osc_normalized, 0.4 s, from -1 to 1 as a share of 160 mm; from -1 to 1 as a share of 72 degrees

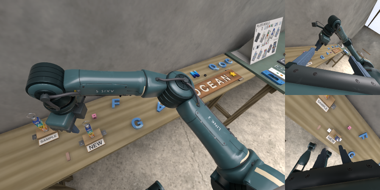R 492 36 215, 8 -4 -100, 72 -69 9, 40. L 352 203 339, 37 -93 -7, -85 -37 38, 110. Base. Camera 218 28 632, 46 -44 -77, -61 -79 9

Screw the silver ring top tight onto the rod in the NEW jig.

[-0.244, 0.184, 0.082, -0.061, -0.076, 0.001, 0.27, 0.000, 0.000, 0.000, 0.000, 0.000, 0.000, -1.00, 0.000, 0.000, 0.000]
